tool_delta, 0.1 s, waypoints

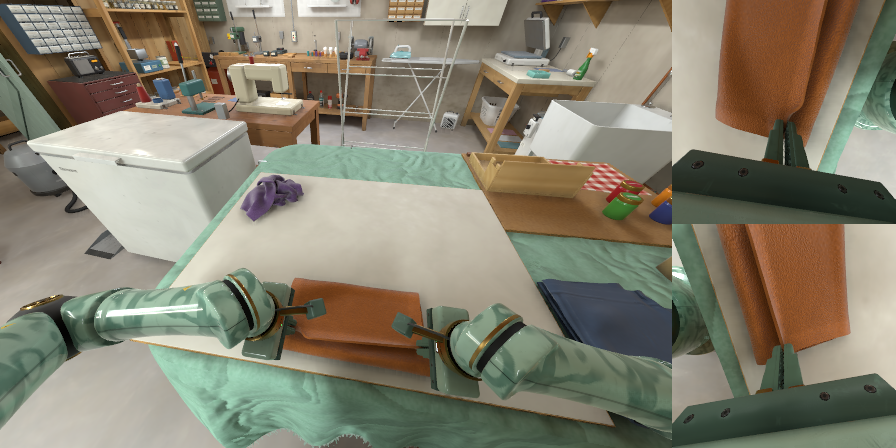R 164 459 165, -7 94 34, 12 -33 94, 3. L -93 460 206, 15 94 30, -13 32 -94, 5. Base. Head 8 42. Camera 1300, 0 67 74, 100 0 0

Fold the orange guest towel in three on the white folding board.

R500500499500502500501 L500500500500502500502 B500499500 E495499
